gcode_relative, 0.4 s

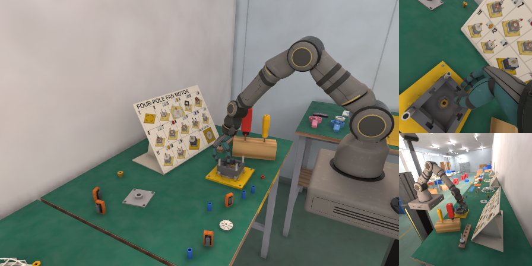R 508 -14 51, -36 9 -93, 93 3 -36, 24, tips 13 21 104, 18 57 105, 3 58 105. Base. Camera 150 857 577, 44 -81 -40, -88 -48 1

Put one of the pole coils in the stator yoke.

G91 G1 X-0.3 Y0.3 Z36.2 A0.0 B0.0 C0.0 S24.9
